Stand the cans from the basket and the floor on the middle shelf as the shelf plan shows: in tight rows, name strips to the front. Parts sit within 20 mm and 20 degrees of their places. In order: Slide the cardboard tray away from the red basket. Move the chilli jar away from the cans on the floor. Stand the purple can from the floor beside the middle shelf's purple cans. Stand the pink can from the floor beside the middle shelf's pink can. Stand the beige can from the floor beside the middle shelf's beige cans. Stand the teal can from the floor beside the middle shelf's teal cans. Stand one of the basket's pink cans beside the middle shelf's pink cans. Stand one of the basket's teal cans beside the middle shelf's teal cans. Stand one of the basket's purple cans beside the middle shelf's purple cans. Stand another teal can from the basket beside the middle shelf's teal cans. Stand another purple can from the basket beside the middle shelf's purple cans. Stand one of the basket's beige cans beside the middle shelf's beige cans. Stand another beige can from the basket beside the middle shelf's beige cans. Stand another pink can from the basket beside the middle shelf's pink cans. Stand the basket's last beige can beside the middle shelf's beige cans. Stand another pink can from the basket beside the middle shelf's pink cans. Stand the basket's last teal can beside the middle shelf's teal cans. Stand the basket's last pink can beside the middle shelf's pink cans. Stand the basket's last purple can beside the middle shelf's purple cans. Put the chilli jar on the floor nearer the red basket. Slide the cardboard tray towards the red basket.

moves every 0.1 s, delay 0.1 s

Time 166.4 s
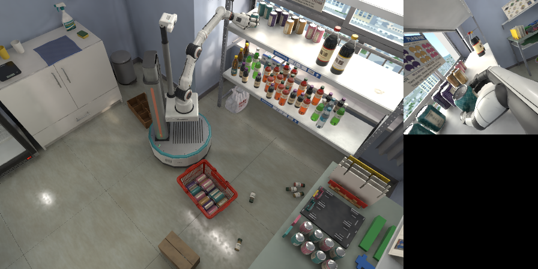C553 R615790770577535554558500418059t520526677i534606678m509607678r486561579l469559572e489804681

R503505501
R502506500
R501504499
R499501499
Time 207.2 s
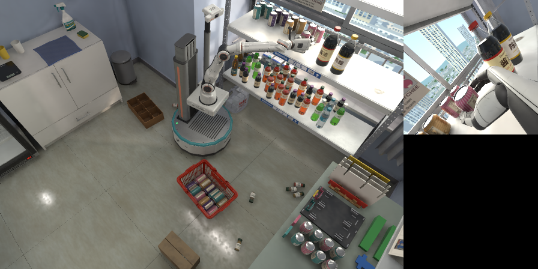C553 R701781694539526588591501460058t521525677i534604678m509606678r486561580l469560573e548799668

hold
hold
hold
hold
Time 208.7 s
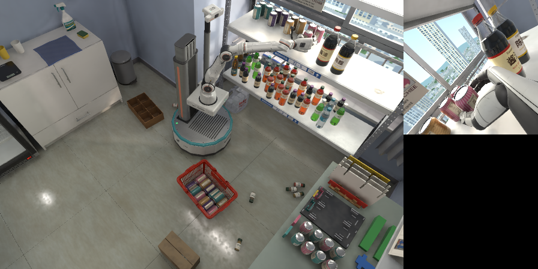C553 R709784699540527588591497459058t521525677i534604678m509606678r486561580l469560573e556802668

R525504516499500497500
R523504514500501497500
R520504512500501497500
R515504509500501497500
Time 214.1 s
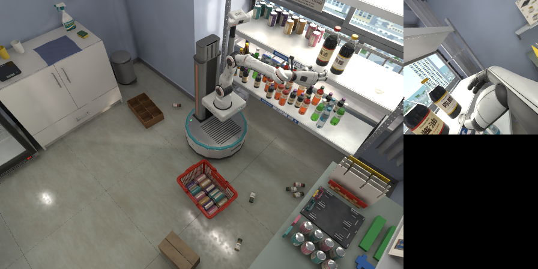C553 R695775579571526565569491428075t522518677i534614678m509615678r486558593l470555585e571796638

B561524419
B560523420
B558522423
B556522426
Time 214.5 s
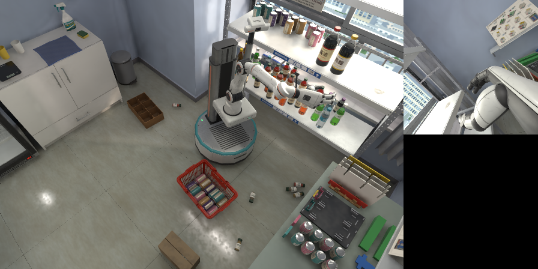C553 R692775530585526546550491414075t522518677i534614678m509615678r486558593l470555585e586796617

B553521430
B548520435
B543518443
B538516450
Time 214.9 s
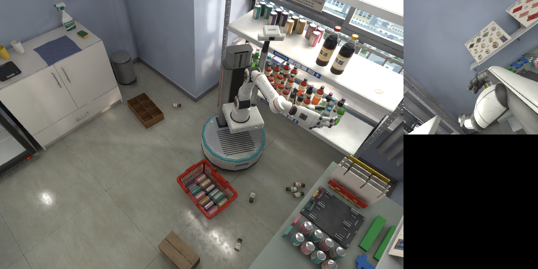C553 R680775489592526528531491405075t522518677i534614678m509615678r486558593l470555585e594796598

B532513458
B525510466
B518508475
B511505485
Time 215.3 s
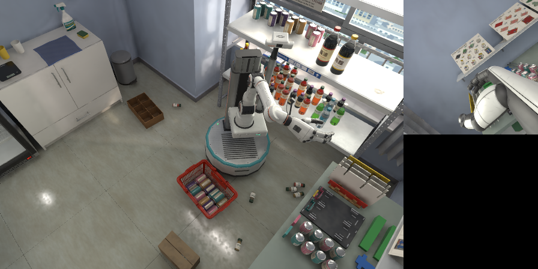C553 R670775467595526517520491402075t522518677i534614678m509615678r486558593l470555585e597796586

hold
hold
hold
hold
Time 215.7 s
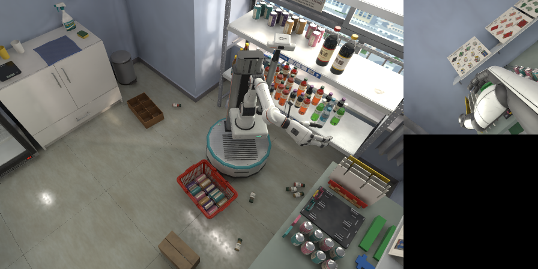C553 R668775464595526515518491402075t522518677i534614678m509615678r486558593l470555585e597796586

R499501500i500501500
R498507496503501500500t500499500m500501500
R496516490507502501500
R493529483510503502500i500501500
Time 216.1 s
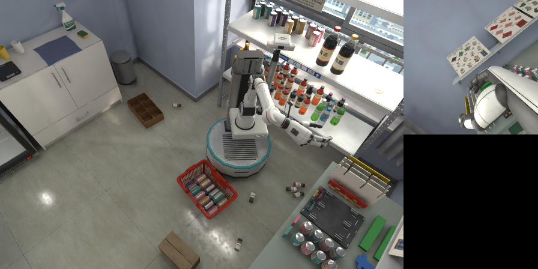C553 R668778463596526515517494402076t522518677i534615678m509615678r486558593l470555585e597797584

R491537478513504503500
R489542477515505503500
R488542479515506503500
R487544480515506504500
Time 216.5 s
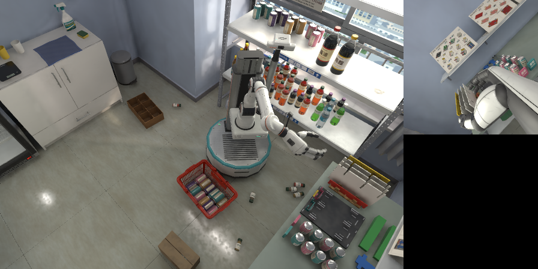C553 R664794453596526514510515402077t522518677i534615678m509616678r486558593l470555585e597798578

R487545481515506504500
R487544483515506504500
R486545484515507504500
R485545486515507504500
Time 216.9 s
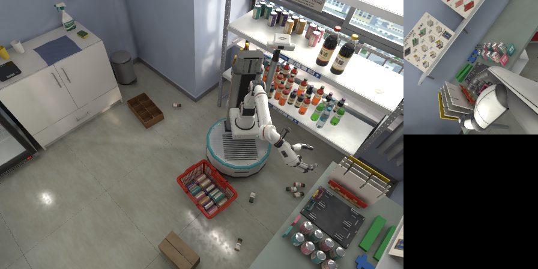C553 R658814444595528511500538408077t522518677i534615678m509616678r486558593l470555585e597800572

R484545488515507504500
R483545489514508504500
R483545490514508505500
R482546492514508505500
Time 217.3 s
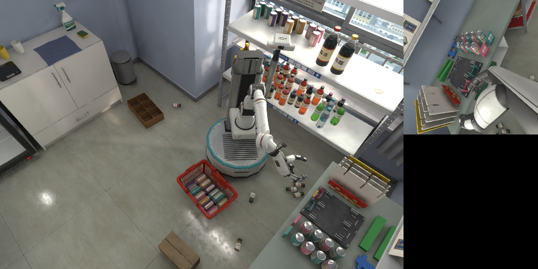C553 R651835438595530507487558419077t522518677i534616678m509616678r486558593l470555585e596803566

R481545493514508505500
R480546495514508505500
R480546496514509505500
R479546498514509505500
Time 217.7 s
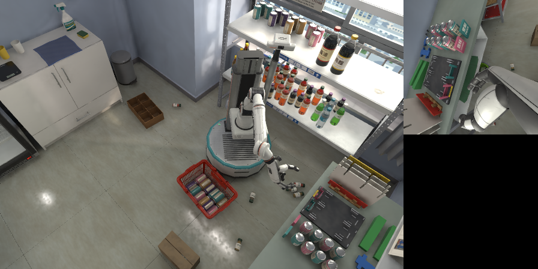C553 R642856435594535502474573436077t522518677i534616678m509616678r486558593l470555585e595805561

R479545499513509505500
R478545501513509506500
R478544502513509506500
R477544504513509506500
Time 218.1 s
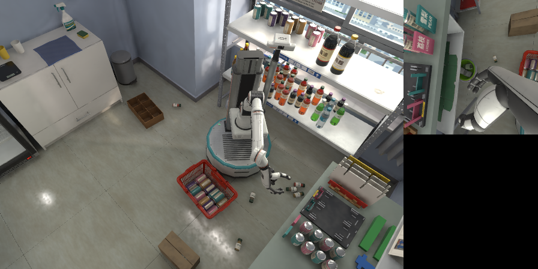C553 R632877434591542497461581457077t522518677i534616678m509616678r486558593l470555585e593808556

R476545505513509507500
R475543506512509507500
R475543508512510507500
R475543510512510507500
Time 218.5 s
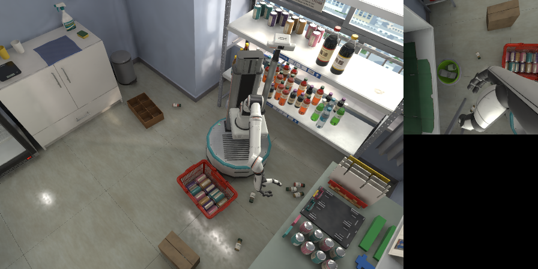C553 R621898436586551493449584480077t522518677i534616678m509616678r486558593l470555585e592812551

R475543511512510508500
R474541512511510508500
R473541513511510509500
R472540514511509509500
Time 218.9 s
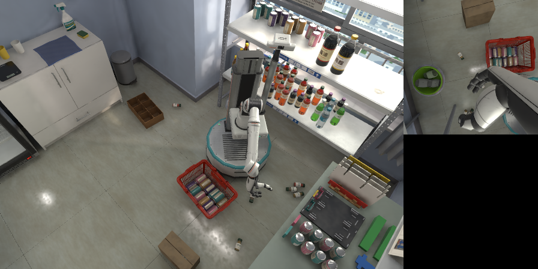C553 R609917441579561490439579504077t522518677i534616678m509616678r486558593l470555585e591816546

R472540516511510509500
R472539517510510509500
R472537517510509510500
R471538519510509510500
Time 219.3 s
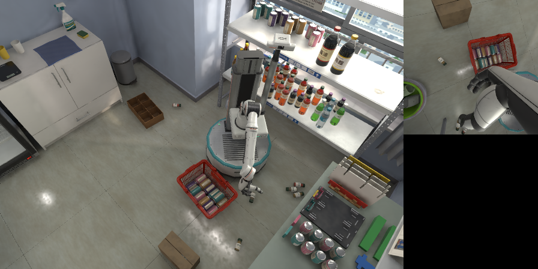C553 R596936447568572489432568526077t522517677i534616678m509616678r486558593l470555585e589821541

R472536519509509510500
R471536520509510511500
R471534521508509512500
R471534522508509512500
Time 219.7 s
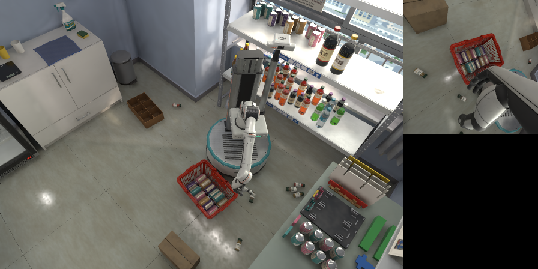C553 R583953456555583491428553544077t522517677i534616678m509616678r486558593l470555585e586826537

R471533522508509512500
R471533523508508512500
R471531522507507512500
R471531523506508512500
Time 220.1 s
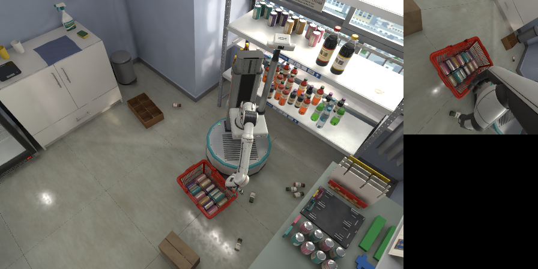C553 R569968466540592495427535559077t522517677i534616678m509616678r486558593l470555585e584833532

R472531523506507513500
R473531522505506513500
R474530521505506512500
R475530521504506512500
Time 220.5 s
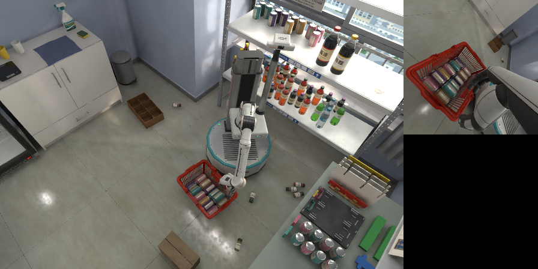C553 R555982476523597500429516569077t522517677i534616678m509616678r486558593l470555585e582841527

R477531519503505512500
R479531518503504512500
R480533517503503511500
R483535514502503510500
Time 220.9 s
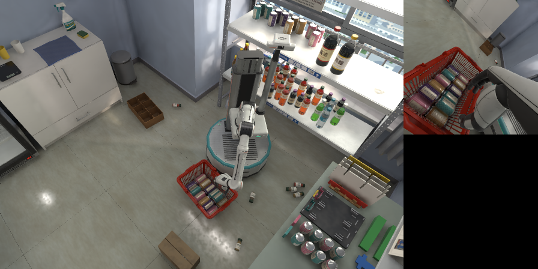C553 R544996484506600504433501574077t522517677i534616678m509616678r486558593l470555585e580853522

R487536512501502508500
R492537508501502506500
R496539505500501504500
R501540502500500503500
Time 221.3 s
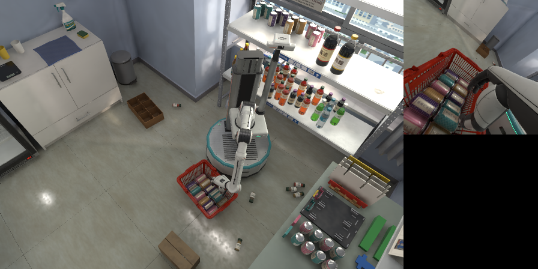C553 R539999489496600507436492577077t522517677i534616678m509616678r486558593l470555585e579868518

R504540500
R504531499
R502521499
R501510499
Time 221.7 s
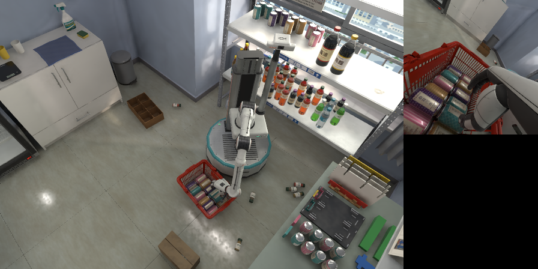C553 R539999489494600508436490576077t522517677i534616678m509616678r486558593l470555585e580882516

hold
hold
hold
hold
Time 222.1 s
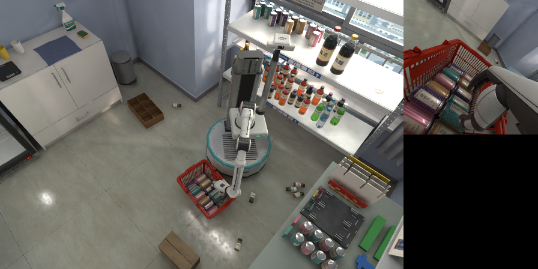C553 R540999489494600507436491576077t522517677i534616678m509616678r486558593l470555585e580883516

hold
R501499500
R501499499
hold
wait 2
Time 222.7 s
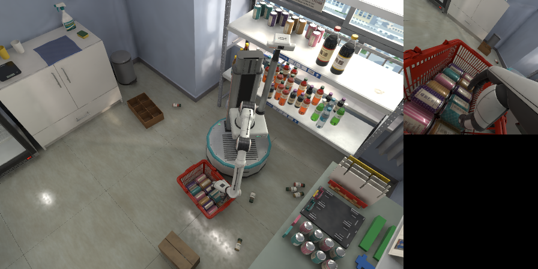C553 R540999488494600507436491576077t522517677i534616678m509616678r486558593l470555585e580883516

R500509499
R501520499
R502528499
R502531498
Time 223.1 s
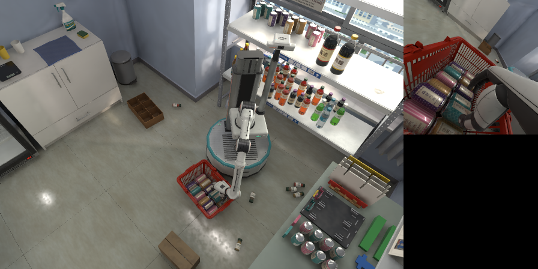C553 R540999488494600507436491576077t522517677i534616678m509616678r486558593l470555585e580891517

R501530499
R501526499
R501521499
R501517500
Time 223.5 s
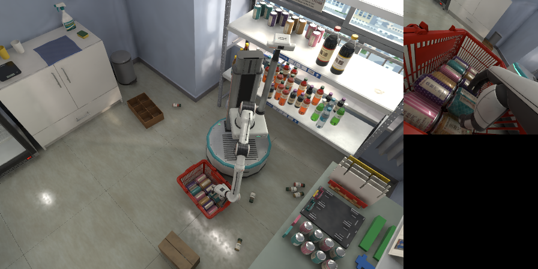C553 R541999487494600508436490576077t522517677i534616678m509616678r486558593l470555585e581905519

R500513500
R500511500
R500510500
R500509501
